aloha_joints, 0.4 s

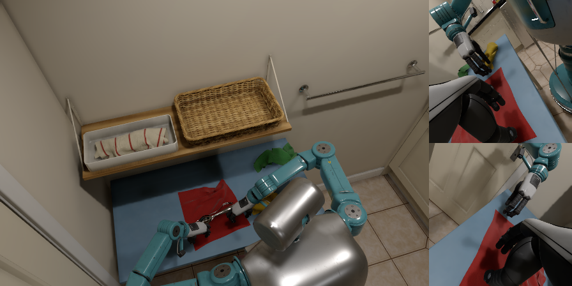R joints 96 26 -95 124 66 -53 24, 372 36 69, 0 0 -100, 18 98 0, 43, tips 15 18 124, 21 76 125, 4 76 126. L joints 70 80 -68 131 102 -56 -42, 369 233 64, 0 0 -100, -11 99 0, 44, tips 15 -17 124, 21 -77 126, 4 -76 125. Torso joints 203. Base. Camera -146 358 1386, 56 -24 -79, -43 -90 -3
[1.214, 1.394, -1.182, 2.281, 1.787, -0.971, -0.728, 0.46, 0.015, -0.017, 0.124, 0.021, -0.077, 0.126, 0.004, -0.076, 0.125, 1.669, 0.458, -1.650, 2.168, 1.151, -0.919, 0.423, 0.45, 0.015, 0.018, 0.124, 0.021, 0.076, 0.125, 0.004, 0.076, 0.126, 0.203, 0.000, 0.000, 0.000]

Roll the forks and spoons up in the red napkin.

[1.198, 1.383, -1.193, 2.279, 1.765, -0.957, -0.729, 0.45, 0.015, -0.017, 0.124, 0.021, -0.076, 0.126, 0.004, -0.076, 0.125, 1.651, 0.467, -1.669, 2.168, 1.145, -0.899, 0.376, 0.46, 0.015, 0.018, 0.124, 0.021, 0.075, 0.125, 0.004, 0.075, 0.126, 0.203, 0.000, 0.000, 0.000]
